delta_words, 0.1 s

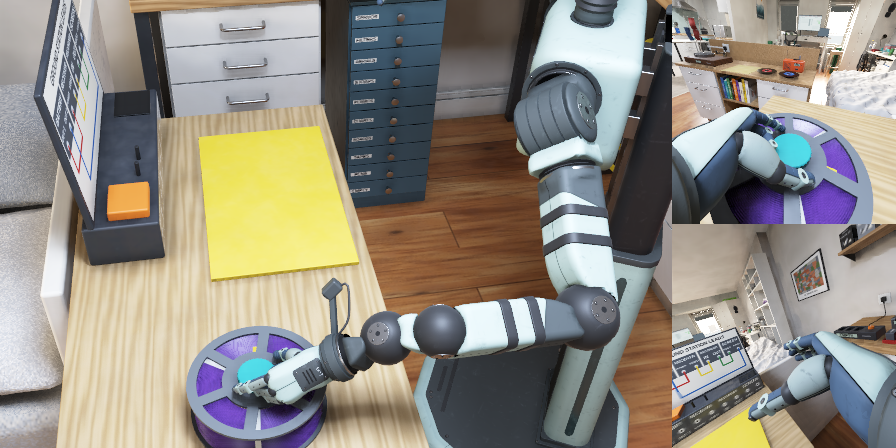R 65 685 1504, -75 28 -61, -66 -21 72, 81, tips 13 -10 103, 18 89 104, 3 90 105, -11 90 102. L -98 893 704, -60 62 51, 65 0 76, 46, tips 13 1 105, 13 -79 106, 5 -37 61, -8 -34 54. Base. Camera 974, 1 66 75, 100 -1 0

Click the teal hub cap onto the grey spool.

R right 0 tipaway 0 L left 9 up 12 near 10 close 1t500500500i500500500m500500500r500500500 B500500500
